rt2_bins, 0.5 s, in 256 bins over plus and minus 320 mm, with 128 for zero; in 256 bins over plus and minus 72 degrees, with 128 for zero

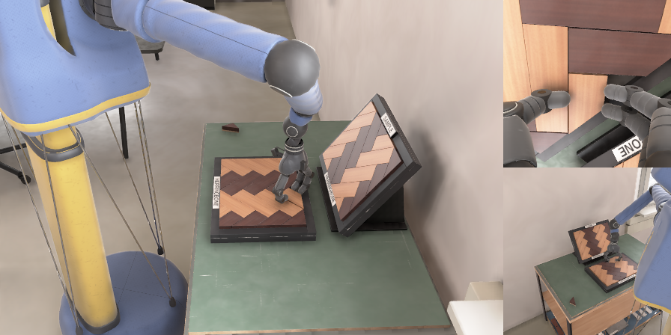R 456 -529 60, 0 1 -100, 98 18 0, 45, tips 0 -35 159, 15 33 160, -15 33 160. Base. Camera -470 -1571 1094, 49 67 -55, 81 -59 0

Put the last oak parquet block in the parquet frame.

0 129 133 140 128 127 136 214 128 131 127 128 126 127 128 126 128 128 128 128
